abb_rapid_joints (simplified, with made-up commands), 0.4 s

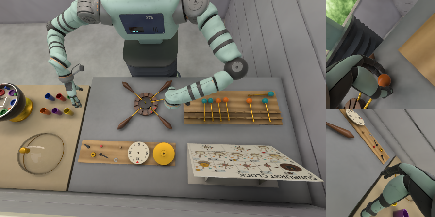R joints -10 61 12 135 72 -81 49, 380 -363 840, 0 -1 -100, 99 11 0, 81, tips 13 -10 103, 18 89 104, 3 90 105. L joints 74 50 -85 107 134 -91 -84, 334 130 759, 2 -7 -100, 100 10 2, 35, tips 13 -16 104, 20 -64 105, 5 -63 105. Torso joints 199. Base. Camera 731 146 1619, -35 -7 -93, -4 100 -6
T_ROB_R: MoveAbsJ [-9.6,60.8,12.4,134.5,71.7,-81.1,48.9], v10, fine, tool0;
T_ROB_R: g_MoveTo 80.6;
T_ROB_R: Set_thumb [12.6,-10.3,103.3];
T_ROB_R: Set_index [17.8,89.0,104.3];
T_ROB_R: Set_middle [3.4,89.6,105.3];
T_ROB_L: MoveAbsJ [73.5,49.9,-85.3,106.5,134.5,-91.0,-84.1], v10, fine, tool0;
T_ROB_L: g_MoveTo 34.7;
T_ROB_L: Set_thumb [12.9,-16.0,104.2];
T_ROB_L: Set_index [20.4,-63.7,105.3];
T_ROB_L: Set_middle [4.7,-62.9,104.8];
Set_torso [198.8];
Set_base [0.0,0.0,0.0];

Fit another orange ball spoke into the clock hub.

T_ROB_L: MoveAbsJ [74.1,50.4,-85.1,107.3,135.1,-91.2,-83.6], v10, fine, tool0;
T_ROB_L: g_MoveTo 35.9;
T_ROB_L: Set_thumb [13.1,-15.3,104.2];
T_ROB_L: Set_index [20.4,-64.1,105.3];
T_ROB_L: Set_middle [5.7,-63.9,104.8];
Set_base [0.0,-0.1,0.0];
